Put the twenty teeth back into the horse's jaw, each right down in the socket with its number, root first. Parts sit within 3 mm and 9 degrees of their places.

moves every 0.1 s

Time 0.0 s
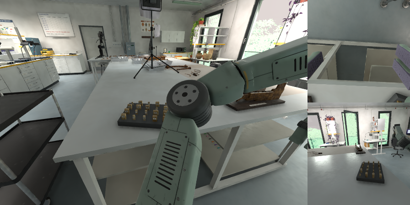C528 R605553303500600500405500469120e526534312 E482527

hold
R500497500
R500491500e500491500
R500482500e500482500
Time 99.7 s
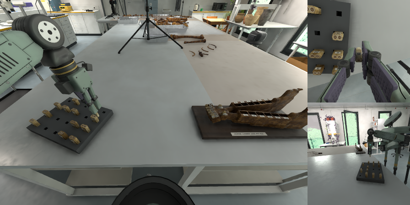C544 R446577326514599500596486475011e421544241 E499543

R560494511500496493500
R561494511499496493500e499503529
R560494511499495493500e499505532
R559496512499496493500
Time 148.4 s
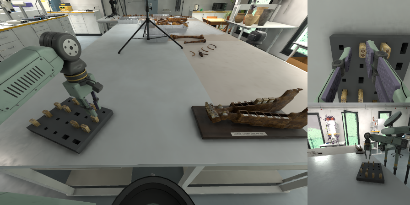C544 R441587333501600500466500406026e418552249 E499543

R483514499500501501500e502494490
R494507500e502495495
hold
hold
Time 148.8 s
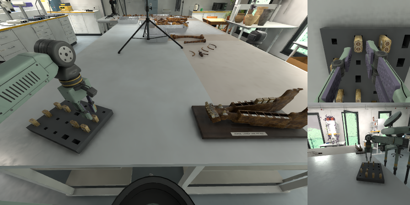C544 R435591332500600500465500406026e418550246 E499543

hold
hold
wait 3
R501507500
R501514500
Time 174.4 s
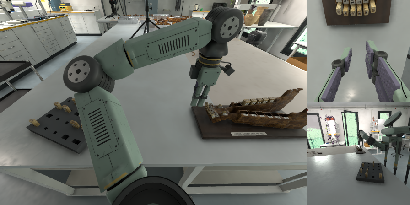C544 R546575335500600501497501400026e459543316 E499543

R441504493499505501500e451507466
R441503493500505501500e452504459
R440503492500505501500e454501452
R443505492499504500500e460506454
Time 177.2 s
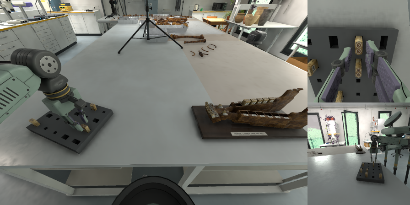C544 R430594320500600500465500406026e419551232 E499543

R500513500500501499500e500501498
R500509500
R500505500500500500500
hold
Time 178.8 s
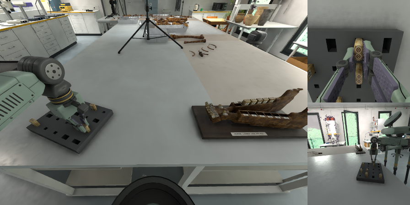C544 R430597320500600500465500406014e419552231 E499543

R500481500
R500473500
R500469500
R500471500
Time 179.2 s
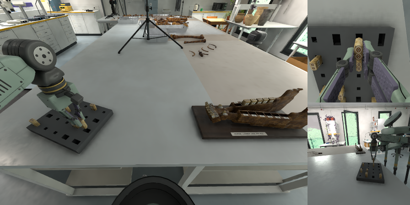C544 R430586320500600500465500406014e420547232 E499543

R500479500
hold
hold
R500500500
hold
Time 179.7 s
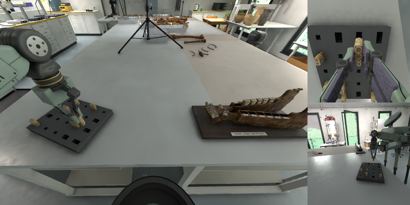C544 R430582320500600500465500406014e421545233 E499543

hold
R514497502500499500500
R529493504500498500500e501495508
R544489506500497500500e499497516
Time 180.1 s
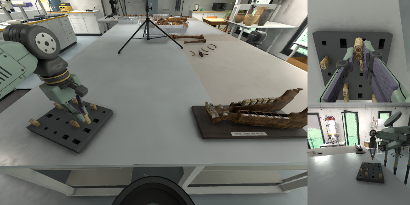C544 R438580321500600500467500406014e421544235 E499543

R551487507500496500500e499496522
R556487508500495499500e500494528
R558487508500495499500e500497535
R558487507500495499500e500501541
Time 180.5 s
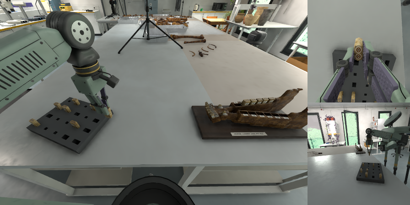C544 R461575324500600500473500404014e421542246 E499543

R558488507500495499500e503500545
R558489508500495499500e507496546
R558490508500495500500e512492546
R559490508500495500500e517487546
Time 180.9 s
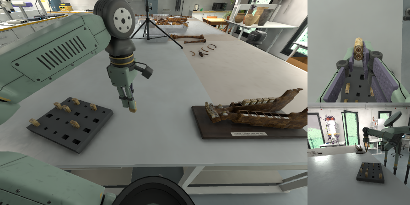C544 R485570327499600500480500402014e424540264 E499543

R558490508500495499500
R559491508500494499500e526482541
R558493508500494499500e528489545
R560493509500495499500e531496552
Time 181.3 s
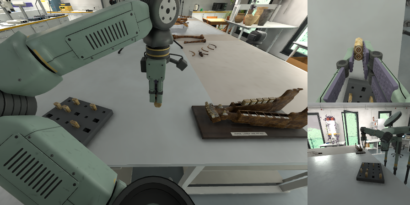C544 R509567330499600499488499401014e435533282 E499543

R559494508500495499500e534499552
R559495508501495499500e538501550
R558496508501495499500e542502547
R558498508500495500500e545499540
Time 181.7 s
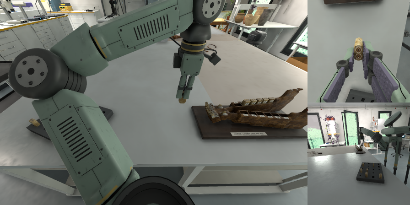C544 R533565333500600499495499400014e450533303 E499543

R560498508500494500500e550502540
R559499509501494500500e550499532
R559500509501495499500e552502529
R558501509501495499500e553504525
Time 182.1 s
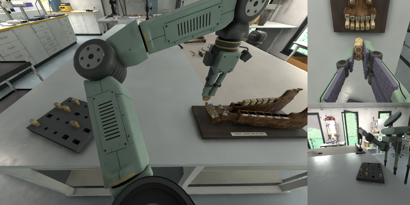C544 R558564337499600499503499400014e472532317 E499543

R559501508501495499500e555502520
R559500509501495499500
R558501509501495499500
R557503509500495499500
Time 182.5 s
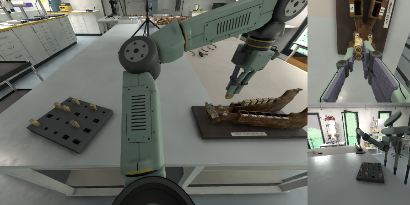C544 R582565340499600499510499401014e496532323 E499543

R551507508501496499500
R539511507501497499500
R524513505
R511510504
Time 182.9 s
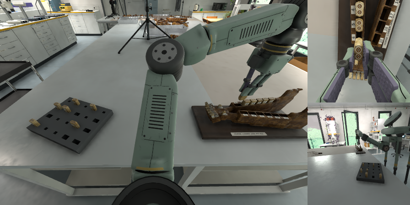C544 R597569342500600500514500401014e512534324 E499543

hold
hold
hold
R499507499
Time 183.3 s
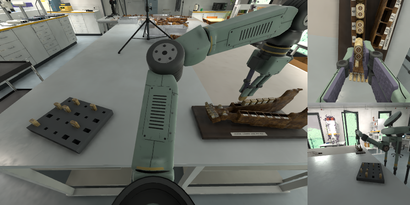C544 R597570342500600500514500401014e512534325 E499543

R499513498
R500515499
R500513500
R500511500
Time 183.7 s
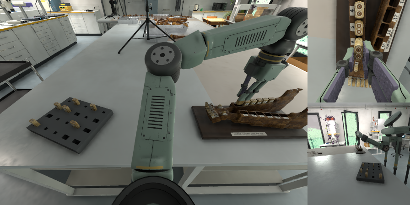C544 R597575341500600500514500401014e511536326 E499543

R500511500
R500513500
R500516500
R500516500
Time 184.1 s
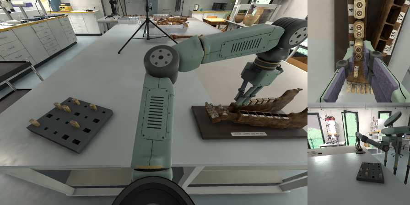C544 R597582341500600500514500401014e510539327 E499543

R500513500
R500507500
R499504500
hold
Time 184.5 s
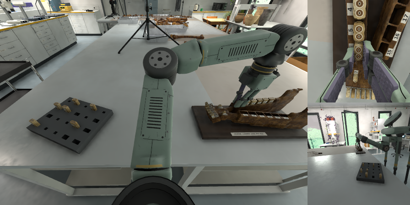C544 R597584341500600500514500401014e509540328 E499543

hold
hold
R500501500500500501512
hold
hold
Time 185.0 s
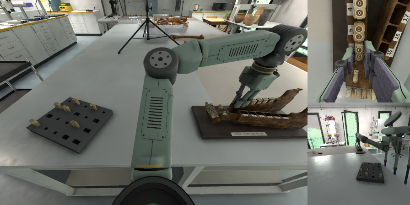C544 R597585342500600500514500401021e509540328 E499543

hold
hold
hold
R500493500
R499482500
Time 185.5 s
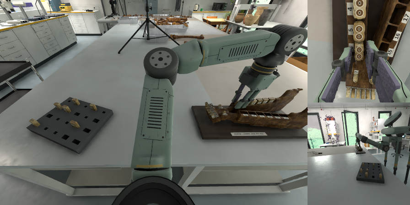C544 R597584341499600500514500401026e509540328 E499543

R493476499500501500500
R482478498
R467485497500502500500
R453491496500504500500
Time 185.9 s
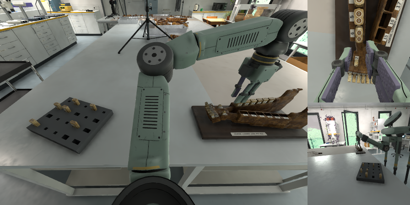C544 R589576341500600500512500401026e503536326 E499543

R444496495500505500500
R441499495499505500500
R440500495499505500500
R441501494499504500500
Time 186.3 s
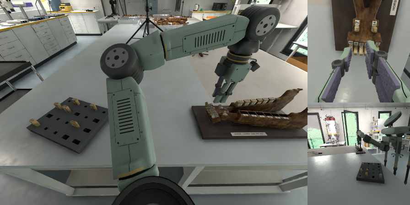C544 R566574339501600500505500400026e480537323 E499543

R439502494500504501500
R440502494500505501500
R441502494499505501500
R440502495499505501500
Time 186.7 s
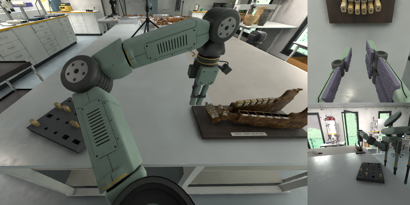C544 R542575336501600501499501400026e458542315 E499543

R438503495499505501500e452513469
R440503494499505501500e455507462
R440504494499505501500e457503455
R440504494499505501500e460501451
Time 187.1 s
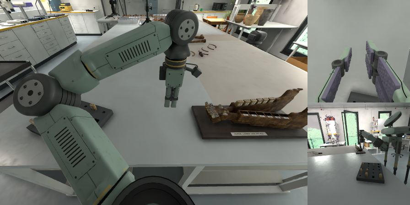C544 R520576334500600500492500400026e439546300 E499543

R439505495500505501500e464498446
R440505494500505500500e468503447
R440505494500505500500e474503447
R441505495499504501500e480500448
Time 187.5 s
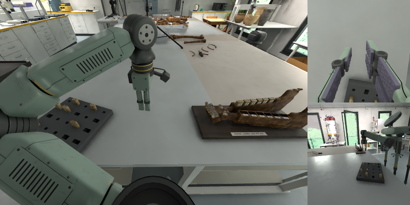C544 R492578331501600500484501401026e425547278 E499543

R440505495499504501500e484500450
R440506494500505501500e488501452
R441506494500505501500e490504456
R441506495500505501500e494501459
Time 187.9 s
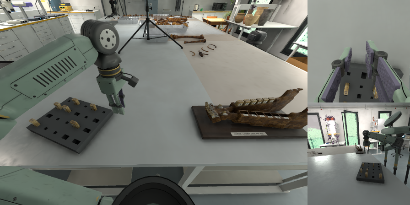C544 R468580329500600500478500402026e420548258 E499543

R441506495500505501500e497500463
R440507495500505501500e500497465
R441507495500505500500e501498471
R441507495500505500500e499504478
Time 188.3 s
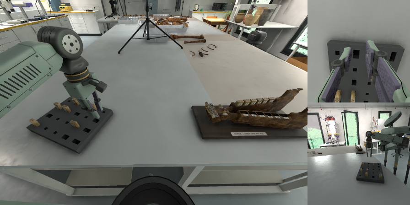C544 R443583327501600500471500404026e419548244 E499543

R442508495500504501500e498508484
R444511495500504501500e501501485
R454513496500503501500e502499488
R467516497e499505493
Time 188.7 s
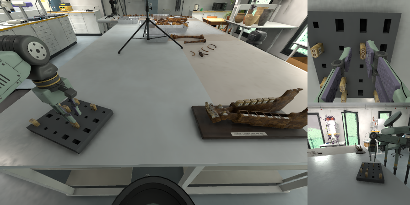C544 R421587325501600500466500406026e419549237 E499543

R483514499500501501500e498507497
R493508500
hold
hold
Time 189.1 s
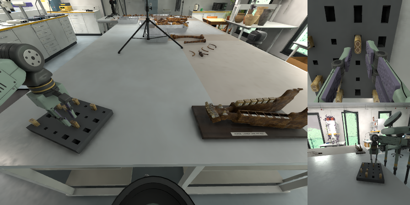C544 R416591324500600500465500406026e418551237 E499543

hold
R500500501
R500501501
R500507501
R500514502501500500500
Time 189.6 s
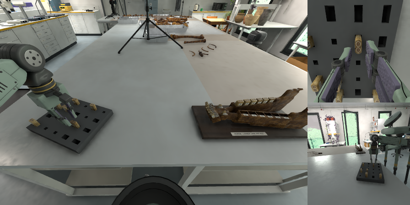C544 R416592324500600500465499406026e418552237 E499543

R500516501
R500513500
R500508500
R500504500
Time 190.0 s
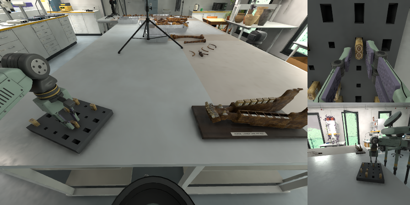C544 R416597325500600500465500406026e417555236 E499543

R500502500
hold
hold
R500500500500500500483
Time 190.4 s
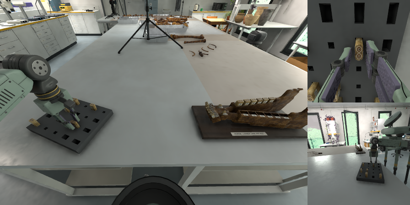C544 R416598325500600500465500406026e417555236 E499543

hold
hold
hold
hold
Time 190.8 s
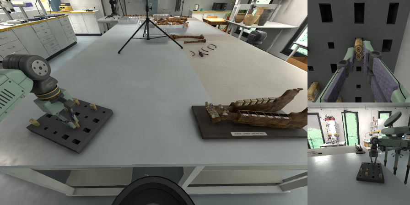C544 R416598325500600500465500406013e417555236 E499543

R500500500500500500495
R500498500
R500493500500500500495
R500485500500500500504
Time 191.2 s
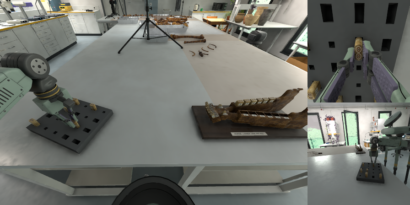C544 R416596325500600500465500406013e417554236 E499543

R500476500
R500471500
R501470501
R500474500
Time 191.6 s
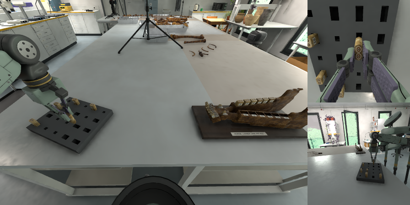C544 R416585325500600501465500406013e419549237 E499543

R500484500
hold
hold
hold
R513497500
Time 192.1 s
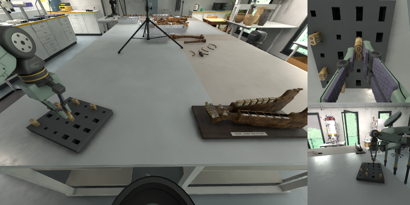C544 R416582325500600500465500406013e419547238 E499543

R528494501
R542491501500499500500
R550490501500498499500
R555490500500498499500
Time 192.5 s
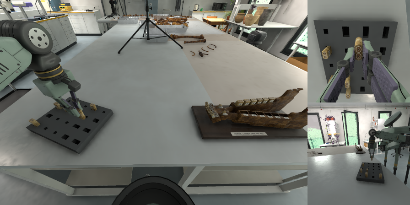C544 R432579325499600501466500406013e421544239 E499543

R556489500500498499500e501495514
R557489500500498499500e498501522
R556490501499498499500e499499525
R557491501499498499500e502497529
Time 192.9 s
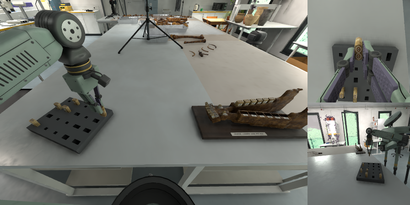C544 R454575325500600500469500405013e421543246 E499543

R558491501e503497533
R558491501500498500500e504498536
R558491500500498500500e507496540
R556492500500498499500e511493539
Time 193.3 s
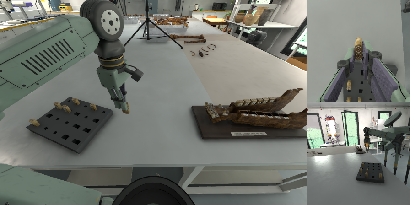C544 R478571325499600500472500404013e423540261 E499543

R557492501500498499500e513493542
R557493501500498499500e518491544
R557494501500498499500
R556494501500498499500e526485538
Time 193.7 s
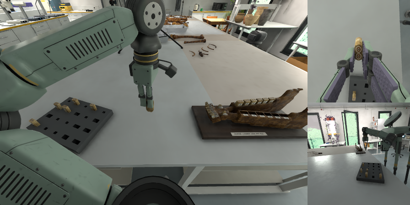C544 R501568325499600500474500403013e431535277 E499543

R558494501500498499500e529491544
R557495501500498499500e532498549
R558496501500498499500e537501551
R557496501500498499500e540499545
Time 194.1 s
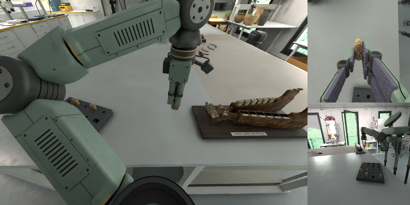C544 R525566326499600500477500403013e444533297 E499543

R556496501e543498541
R556497501501498500500e547500539
R558498501501498499500e551506540
R557499501500498499500e552502531
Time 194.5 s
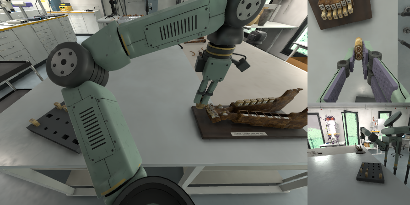C544 R548565326499600500480500402013e464533313 E499543

R557498501500498499500e554501526
R556499501e554502522
R558500501500498499500e555500516
R557501501500498499500e554495508
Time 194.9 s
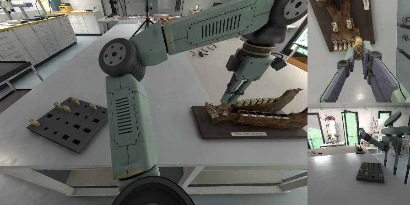C544 R572565326499600499482499402013e487533322 E499543

R557500501501498499500e555502508
R556499502501498499500e558509508
R557501502e559508503
R556501502501498500500e556503495
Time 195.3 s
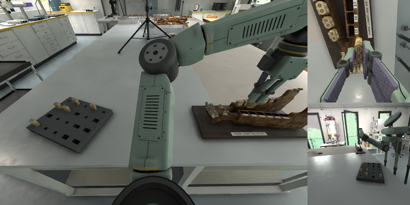C544 R595564326499600499485499401013e511534325 E499543

R557500501501498499500
R557500502501498499500
R557502503501498499500
R554504502501498499500
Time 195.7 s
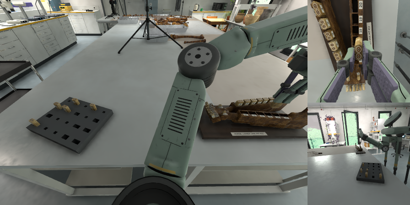C544 R619565326499600499488499401013e535535319 E499543

R549507501
R536511502501499499500
R522513503
R510509503
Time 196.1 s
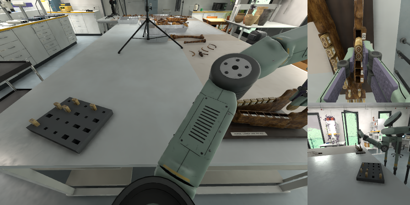C544 R634568326499600500490500401013e551539312 E499543

hold
R500500501
hold
R499501501
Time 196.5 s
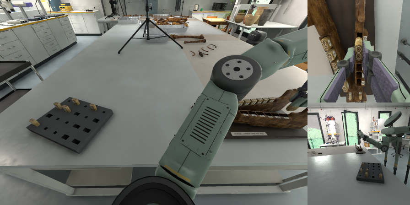C544 R635569327500600500490500401013e552539312 E499543

R499507500
R499513499500501500500
R499515499
R500513499
